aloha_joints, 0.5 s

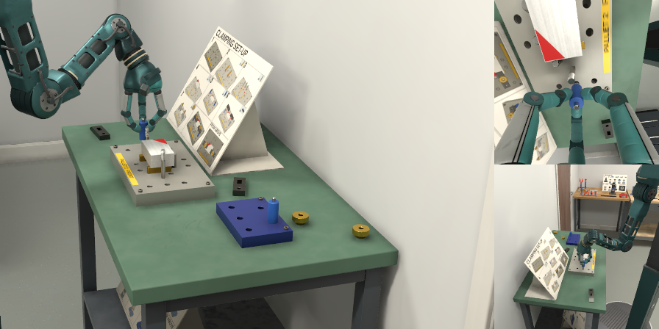R joints -69 7 115 -39 -104 -124, 266 294 91, 0 0 -100, -100 6 0, 15, tips 0 -16 151, 14 8 151, -13 8 151. Torso joints 812. Base. Camera 1054 -1467 787, -26 89 -38, 95 30 3
[-1.203, 0.128, 2.000, -0.684, -1.806, -2.158, 0.10, 0.000, -0.016, 0.151, 0.014, 0.008, 0.151, -0.013, 0.008, 0.151, 0.812, 0.000, 0.000, 0.000]

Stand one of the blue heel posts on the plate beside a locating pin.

[-1.204, 0.118, 1.972, -0.679, -1.776, -2.132, 0.00, 0.000, 0.002, 0.141, -0.010, -0.007, 0.134, 0.009, -0.005, 0.136, 0.813, 0.000, 0.000, 0.000]
